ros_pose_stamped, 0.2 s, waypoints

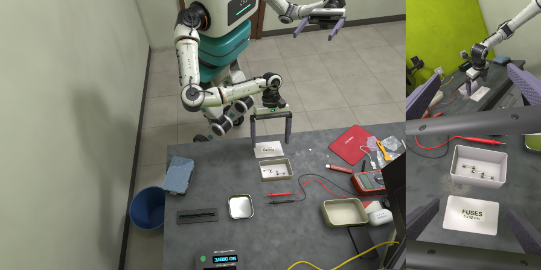R 524 -296 63, 37 -36 -86, -70 -71 0, 128. L 432 94 318, 7 -99 -7, -97 -5 -22, 128. Camera 689 -803 861, -43 37 -82, 74 66 -9
right_pose: {position: {x: 0.5235, y: -0.2955, z: 0.0628}, orientation: {x: 0.892, y: -0.365, z: 0.247, w: 0.101}}
right_gripper: {position: 0.1276}
left_pose: {position: {x: 0.4317, y: 0.0943, z: 0.3183}, orientation: {x: 0.478, y: -0.554, z: 0.547, w: 0.407}}
left_gripper: {position: 0.1280}

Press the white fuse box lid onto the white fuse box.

right_pose: {position: {x: 0.5231, y: -0.2960, z: 0.0393}, orientation: {x: 0.891, y: -0.367, z: 0.246, w: 0.102}}
left_pose: {position: {x: 0.4318, y: 0.0943, z: 0.3182}, orientation: {x: 0.478, y: -0.554, z: 0.547, w: 0.407}}
